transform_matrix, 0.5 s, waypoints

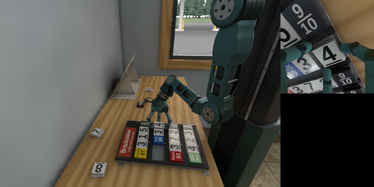R 203 -208 34, 4 9 -99, -99 -10 -5, 65, tips 0 -42 153, 32 18 152, -37 22 152. Base. Camera 489 392 573, -25 -85 -47, -96 29 -1
matrix: 0.109 -0.993 0.045 0.203 -0.990 -0.105 0.093 -0.208 -0.088 -0.055 -0.995 0.034; gripper: 0.065; thumb: 0.000 -0.042 0.153; index: 0.032 0.018 0.152; middle: -0.037 0.022 0.152
base: 0.000 0.000 0.000

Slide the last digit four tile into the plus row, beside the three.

matrix: 0.107 -0.993 0.051 0.229 -0.989 -0.101 0.112 -0.149 -0.106 -0.063 -0.992 0.036; gripper: 0.068; thumb: 0.000 -0.042 0.152; index: 0.037 0.021 0.153; middle: -0.036 0.022 0.152
